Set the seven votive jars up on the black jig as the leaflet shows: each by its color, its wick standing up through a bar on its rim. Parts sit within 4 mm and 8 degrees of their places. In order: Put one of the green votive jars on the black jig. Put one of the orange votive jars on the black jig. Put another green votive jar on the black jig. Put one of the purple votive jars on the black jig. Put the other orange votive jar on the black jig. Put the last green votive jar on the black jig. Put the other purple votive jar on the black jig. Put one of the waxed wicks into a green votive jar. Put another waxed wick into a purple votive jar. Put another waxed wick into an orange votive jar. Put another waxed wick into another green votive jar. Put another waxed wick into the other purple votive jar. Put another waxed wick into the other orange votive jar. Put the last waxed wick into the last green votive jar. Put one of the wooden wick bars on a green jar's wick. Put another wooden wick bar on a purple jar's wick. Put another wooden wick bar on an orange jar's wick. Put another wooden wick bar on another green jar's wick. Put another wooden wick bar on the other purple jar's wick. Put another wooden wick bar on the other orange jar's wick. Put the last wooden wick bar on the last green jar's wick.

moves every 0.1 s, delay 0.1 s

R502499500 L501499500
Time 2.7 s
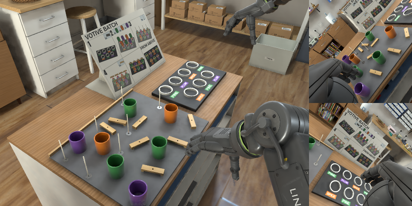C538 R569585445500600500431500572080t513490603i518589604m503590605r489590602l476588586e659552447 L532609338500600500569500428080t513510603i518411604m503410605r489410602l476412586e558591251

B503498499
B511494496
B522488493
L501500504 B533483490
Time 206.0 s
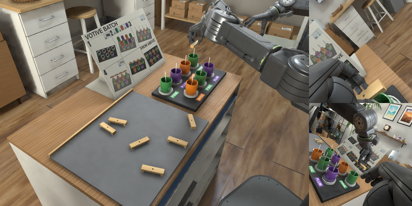C538 R619622542466590472406466505080t513490603i518589604m503590605r489590602l476588586e715589510 L551632539500600500583500445014t513475604i520449606m505448605r491465547l482465543e555579450

hold
hold
hold
L499499497500499500500
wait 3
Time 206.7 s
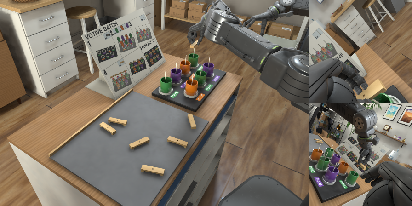C538 R619622542466590472406466505080t513490603i518589604m503590605r489590602l476588586e715589510 L550632538500600500584500445014t513475604i520449606m505448605r491465547l482465543e555579450

L500501498500499501500
L499503499500498501500e505508503
L499506499500497501500e506511504
L499510499500496500500e506514503
L499513499m500505498r500499500
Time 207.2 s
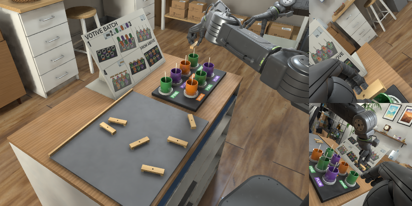C538 R619622542466590472406466505080t513490603i518589604m503590605r489590602l476588586e715589510 L550633539499600500585501447014t513475604i520449606m505448605r491465547l482465543e556581451

L499517498
L499518498
L499519496
L499518495
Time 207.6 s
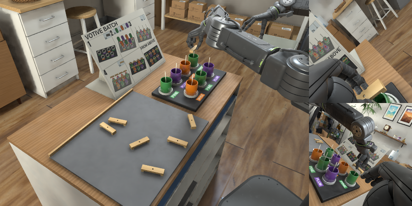C538 R619622542466590472406466505080t513490603i518589604m503590605r489590602l476588586e715589510 L550639539499600500586500449014t513475605i520449606m506448605r492464547l482465543e557585451

L499517494
L499514495e499513499
L499511496e500514500
L500508498
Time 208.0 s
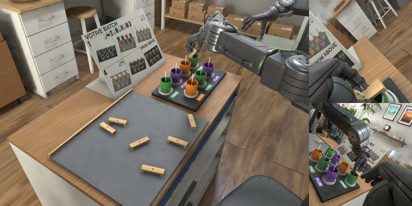C538 R619622542466590472406466505080t513490603i518589604m503590605r489590602l476588586e715589510 L549645537499600500586500449014t513475605i520449606m506448605r492464547l482465543e556588451

L500505498
hold
L500501498
hold
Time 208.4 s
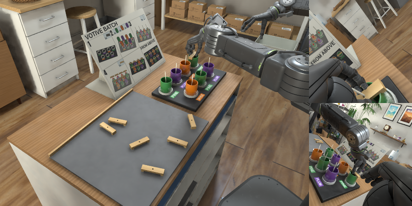C538 R619622542466590472406466505080t513490603i518589604m503590605r489590602l476588586e715589510 L549647537499600500586500449014t513475605i520449606m506448605r492464547l482465543e556591450

hold
hold
Lt501492498i499505498m500503498
L500500498t500497500i500502500m500501500
Lt500501500i500499500m500499500
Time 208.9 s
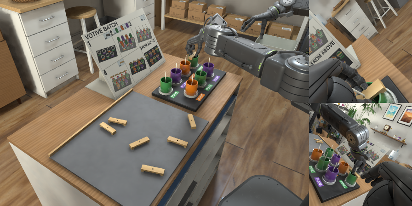C538 R619622542466590472406466505080t513490603i518589604m503590605r489590602l476588586e715589510 L549647537499600500586500449014t513475605i520449606m506448605r492464547l482465543e556591450

Lt500501500i500499500m500499500
Lt500502500i500498500m500498500
L500499498t500502500i500497500m500497500
L500494498t500505500i500493500m500494500r500501501l500500501
L500487498t500510499i500488499m500490500r500501504l500501503
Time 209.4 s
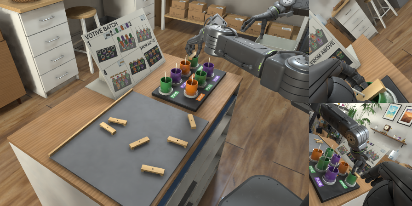C538 R619622542466590472406466505080t513490603i518589604m503590605r489590602l476588586e715589510 L549647537499600500586500449019t512478605i520446606m506445605r492464547l482465543e556591450

L500476498i500489499m500490500r500501503
L500467498t500506500r500501505l501502503
Re498501501 L498464495501500500500r500501504l501501503e494478497
L496468490r500500504l500501503e489473493
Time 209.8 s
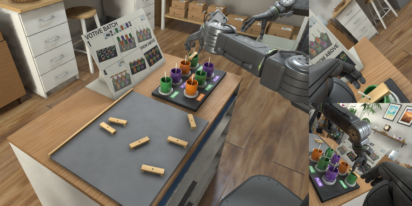C538 R619622542466590471406466505080t513490603i518589604m503590605r489590602l476588586e715589510 L549641537499600500586500449040t512487604i520434605m506435605r492466551l482466546e555588450

L490477478500502500500r500500502e476473484
L484485464500503499500e462476472
L478492450499505499500l501500501
L474495441499506499500
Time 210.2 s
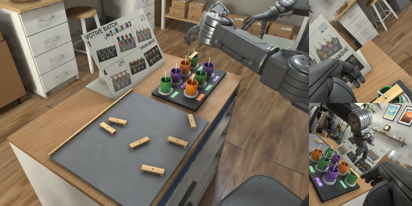C538 R619622542466590471406466505080t513490603i518589604m503590605r489590602l476588586e715589510 L547632532499600501585501448042t512488605i520433605m506434605r492466555l482467549e547579445

L472498436499506499500
L472499435499506499500
L472500435499506499500e460494438
L472500435499507500500
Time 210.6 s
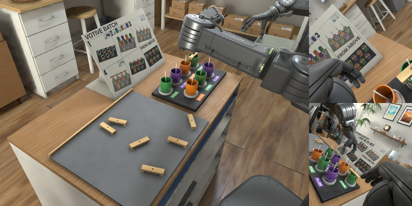C538 R619622542466590471406466505080t513490603i518589604m503590605r489590602l476588586e715589510 L538631512500600501581501442042t512488605i520433605m506434605r492466555l482467550e529576427

L471501435499507500500
L471502435499506500500
L471503435499506499500
L472503434499506499500e487504428
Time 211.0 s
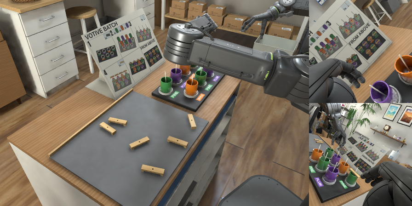C538 R619622542466590471406466505080t513490603i518589604m503590605r489590602l476588586e715589510 L528631491499600501577501436042t512488605i520433605m506434605r492466555l482467550e518575405

L471504435499507500500
L472504435499507500500
L472505435499506500500
L472505435500506500500
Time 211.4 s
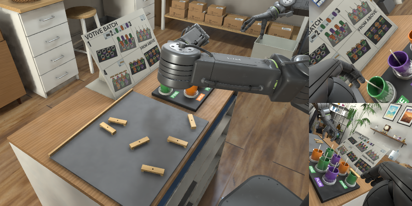C538 R619622542466590471406466505080t513490603i518589604m503590605r489590602l476588586e715589510 L518633470500600501571501430042t512488605i520433605m506434605r492466555l482467550e514577380

L471507435500506500500
L472508436499506500500
L472509436499506500500
L472510437499506500500
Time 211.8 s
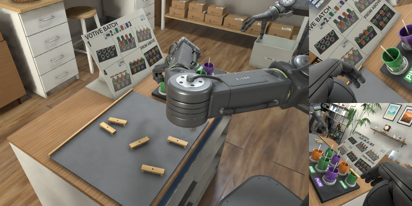C538 R619622542466590471406466505080t513490603i518589604m503590605r489590602l476588586e715589510 L508635448500600501566501425042t512488605i520433605m506434605r492466555l482467550e519583354

L472512437500506500500
L473514438500506500500
L474517438500506500500e535516460
L474521440499506500500
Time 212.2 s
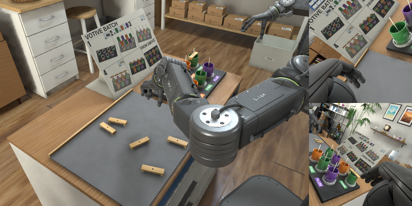C538 R619622542466590472406466505080t513490603i518589604m503590605r489590602l476588586e715589511 L499639427500600501561501420042t512488605i520433605m506434605r492466555l482467550e530589335

L476526445500506500500
L479531452499505500500
L484532464
L490529476499502501500
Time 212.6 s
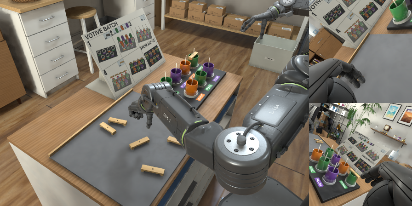C538 R619622542466590472406466505080t513490603i518589604m503590605r489590602l476588586e714589511 L490647408500600501555501416042t512488605i520433605m506434605r492466555l482467550e540592325

L495523487
L498515493
L500508497500500500500
hold
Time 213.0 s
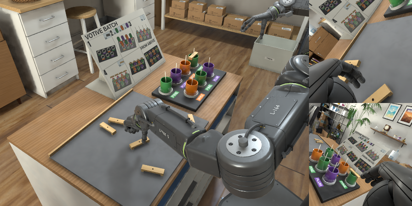C538 R619622542466590472406466505080t513490603i518589604m503590605r489590602l476588586e714589511 L487656402500600500553500415042t512488605i520433605m506434605r492466555l482467550e541592324

hold
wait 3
L501499501
L502499502
hold
